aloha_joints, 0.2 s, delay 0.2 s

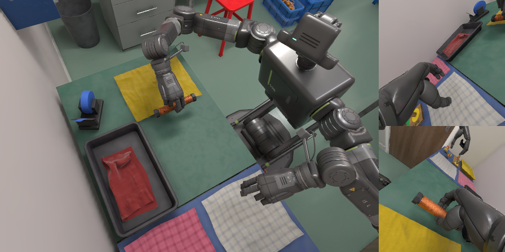R joints 101 50 -66 97 117 -78 -42, 517 -151 874, 0 10 -99, 2 99 10, 26, tips 15 26 124, 24 67 125, 6 67 126, -10 42 56, -22 42 51. L joints 113 74 -60 128 86 -81 38, 469 258 954, 14 -4 -99, -95 29 -15, 60, tips 15 -9 124, 24 -84 125, 6 -84 125, -10 -40 66, -22 -39 60. Torso joints 110. Base. Camera 755 272 1644, -27 -37 -89, -87 49 7
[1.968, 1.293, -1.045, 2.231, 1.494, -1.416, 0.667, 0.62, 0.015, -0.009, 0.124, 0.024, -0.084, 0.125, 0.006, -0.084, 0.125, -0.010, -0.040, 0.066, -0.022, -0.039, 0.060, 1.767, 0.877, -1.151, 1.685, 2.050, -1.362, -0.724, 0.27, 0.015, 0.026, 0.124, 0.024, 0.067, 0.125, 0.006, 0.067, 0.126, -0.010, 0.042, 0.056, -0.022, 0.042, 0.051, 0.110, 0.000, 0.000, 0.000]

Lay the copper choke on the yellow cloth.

[1.966, 1.294, -1.046, 2.232, 1.493, -1.415, 0.667, 0.62, 0.015, -0.010, 0.124, 0.024, -0.084, 0.125, 0.006, -0.084, 0.125, -0.010, -0.040, 0.066, -0.021, -0.039, 0.060, 1.783, 0.870, -1.141, 1.675, 2.058, -1.380, -0.713, 0.12, 0.018, 0.056, 0.113, 0.022, 0.052, 0.120, 0.006, 0.051, 0.119, -0.010, 0.044, 0.056, -0.022, 0.042, 0.051, 0.110, 0.000, 0.000, 0.000]
